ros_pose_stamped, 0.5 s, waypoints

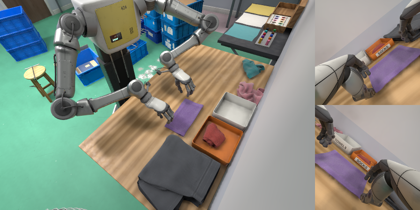R 571 -79 874, 24 8 -97, 91 33 25, 40, tips 14 23 134, 25 79 135, 7 79 135, -11 79 132. L 516 127 875, 24 3 -97, -96 -13 -25, 39, tips 14 -23 134, 25 -78 135, 7 -78 135, -11 -79 132. Base. Camera 955 -396 1601, -51 36 -78, 64 76 -7
right_pose: {position: {x: 0.5708, y: -0.0791, z: 0.8741}, orientation: {x: 0.570, y: 0.811, z: 0.103, w: 0.074}}
right_gripper: {position: 0.0399}
right_thumb: {thumb_x: 0.0140, thumb_y: 0.0227, thumb_z: 0.1341}
right_index: {index_x: 0.0247, index_y: 0.0788, index_z: 0.1353}
right_middle: {middle_x: 0.0067, middle_y: 0.0788, middle_z: 0.1353}
right_ring: {ring_x: -0.0113, ring_y: 0.0792, ring_z: 0.1315}
left_pose: {position: {x: 0.5155, y: 0.1267, z: 0.8752}, orientation: {x: -0.747, y: 0.653, z: -0.081, w: 0.093}}
left_gripper: {position: 0.0390}
left_thumb: {thumb_x: 0.0141, thumb_y: -0.0231, thumb_z: 0.1341}
left_index: {index_x: 0.0248, index_y: -0.0782, index_z: 0.1352}
left_middle: {middle_x: 0.0068, middle_y: -0.0784, middle_z: 0.1352}
left_ring: {ring_x: -0.0113, ring_y: -0.0794, ring_z: 0.1316}
base: {forward: 0.0000, left: 0.0000, turn_left: 0.000}

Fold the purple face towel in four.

right_pose: {position: {x: 0.5697, y: -0.0967, z: 0.8813}, orientation: {x: 0.561, y: 0.806, z: 0.156, w: 0.109}}
right_gripper: {position: 0.0402}
right_thumb: {thumb_x: 0.0136, thumb_y: 0.0225, thumb_z: 0.1341}
right_index: {index_x: 0.0246, index_y: 0.0789, index_z: 0.1352}
right_middle: {middle_x: 0.0067, middle_y: 0.0791, middle_z: 0.1353}
right_ring: {ring_x: -0.0113, ring_y: 0.0793, ring_z: 0.1315}
left_pose: {position: {x: 0.5298, y: 0.1177, z: 0.8822}, orientation: {x: -0.685, y: 0.714, z: -0.111, w: 0.095}}
left_gripper: {position: 0.0504}
left_thumb: {thumb_x: 0.0131, thumb_y: -0.0178, thumb_z: 0.1341}
left_index: {index_x: 0.0248, index_y: -0.0840, index_z: 0.1353}
left_middle: {middle_x: 0.0068, middle_y: -0.0841, middle_z: 0.1353}
left_ring: {ring_x: -0.0113, ring_y: -0.0834, ring_z: 0.1316}
